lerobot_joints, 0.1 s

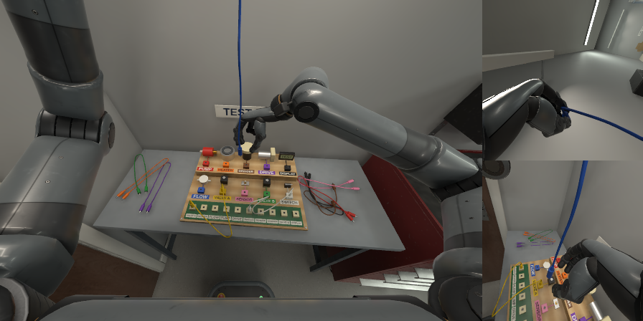R joints 54 60 -41 125 87 -65 32, 489 -16 308, -25 24 -94, 69 72 0, 33, tips 17 22 123, 26 72 124, 6 71 124, -13 40 66. L joints 80 34 -6 107 70 -61 -8, 525 -14 771, 65 -63 -43, 8 62 -78, 2, tips 17 -34 123, 24 -57 125, 6 -49 123, -14 -43 56. Torso joints 751. Base. Head 0 49. Camera 129 0 643, 66 0 -75, 0 -100 0
{"right_j1.pos": 54.5, "right_j2.pos": 60.0, "right_j3.pos": -40.6, "right_j4.pos": 125.2, "right_j5.pos": 86.7, "right_j6.pos": -65.2, "right_j7.pos": 31.9, "right_grip.pos": 34, "right_thumb_x.pos": 16.6, "right_thumb_y.pos": 22.2, "right_thumb_z.pos": 123.2, "right_index_x.pos": 25.8, "right_index_y.pos": 71.6, "right_index_z.pos": 124.0, "right_middle_x.pos": 5.6, "right_middle_y.pos": 71.4, "right_middle_z.pos": 124.2, "right_ring_x.pos": -13.1, "right_ring_y.pos": 40.4, "right_ring_z.pos": 66.4, "left_j1.pos": 79.5, "left_j2.pos": 33.8, "left_j3.pos": -5.8, "left_j4.pos": 107.2, "left_j5.pos": 69.7, "left_j6.pos": -61.5, "left_j7.pos": -7.9, "left_grip.pos": 2, "left_thumb_x.pos": 17.1, "left_thumb_y.pos": -34.1, "left_thumb_z.pos": 123.3, "left_index_x.pos": 24.3, "left_index_y.pos": -56.7, "left_index_z.pos": 125.3, "left_middle_x.pos": 5.6, "left_middle_y.pos": -49.1, "left_middle_z.pos": 122.8, "left_ring_x.pos": -13.5, "left_ring_y.pos": -42.6, "left_ring_z.pos": 56.5, "t1.pos": 750.9, "forward.pos": 0.0, "left.pos": 0.0, "turn_left.pos": 0.0, "pan.pos": 0.0, "tilt.pos": 48.6}

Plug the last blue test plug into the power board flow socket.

{"right_j1.pos": 54.9, "right_j2.pos": 59.0, "right_j3.pos": -41.7, "right_j4.pos": 127.2, "right_j5.pos": 84.3, "right_j6.pos": -65.0, "right_j7.pos": 35.1, "right_grip.pos": 28, "right_thumb_x.pos": 16.6, "right_thumb_y.pos": 25.7, "right_thumb_z.pos": 123.2, "right_index_x.pos": 25.8, "right_index_y.pos": 68.7, "right_index_z.pos": 124.0, "right_middle_x.pos": 5.6, "right_middle_y.pos": 67.5, "right_middle_z.pos": 124.2, "right_ring_x.pos": -13.4, "right_ring_y.pos": 41.0, "right_ring_z.pos": 65.7, "left_j1.pos": 79.6, "left_j2.pos": 33.8, "left_j3.pos": -5.8, "left_j4.pos": 107.2, "left_j5.pos": 69.7, "left_j6.pos": -61.5, "left_j7.pos": -7.9, "left_grip.pos": 0, "left_thumb_x.pos": 20.0, "left_thumb_y.pos": -47.9, "left_thumb_z.pos": 118.2, "left_index_x.pos": 23.4, "left_index_y.pos": -42.9, "left_index_z.pos": 120.0, "left_middle_x.pos": 5.6, "left_middle_y.pos": -49.9, "left_middle_z.pos": 123.3, "left_ring_x.pos": -13.4, "left_ring_y.pos": -42.7, "left_ring_z.pos": 56.4, "t1.pos": 750.9, "forward.pos": 0.0, "left.pos": 0.0, "turn_left.pos": 0.0, "pan.pos": 0.0, "tilt.pos": 48.6}
